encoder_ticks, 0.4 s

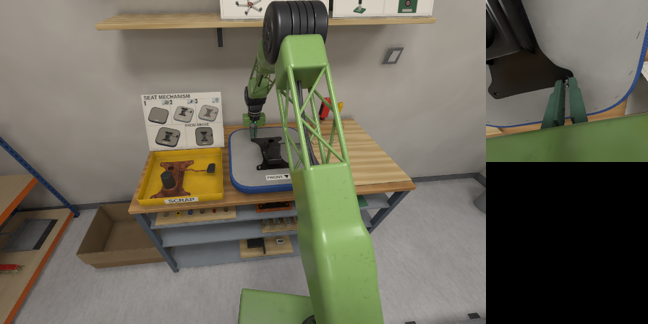R joints -16 47 91 0 42 3, 903 244 878, 0 0 -100, -23 97 0, 10. Torso joints 609. Base. Camera 22 204 1534, 72 8 -69, 11 -99 0
1864,2579,3084,2048,2528,2081,10,609,0,0,2048

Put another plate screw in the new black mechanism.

1864,2585,3087,2048,2519,2081,0,609,0,0,2048
